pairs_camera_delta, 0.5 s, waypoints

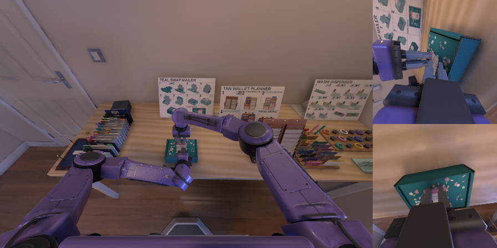R -27 110 753, 0 72 69, 100 1 -1, 18. L -16 155 701, 2 -31 95, -1 95 31, 12. Base. Head 0 48. Camera 710, 0 -67 -74

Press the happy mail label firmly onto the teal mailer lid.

R: position x=+0 y=+2 z=+2 rotation rx=-0.2 ry=+0.1 rz=+0.0 | L: position x=-1 y=+34 z=-28 rotation rx=-0.1 ry=+0.0 rz=+0.0 | head pan=-0.1 tilt=-0.1
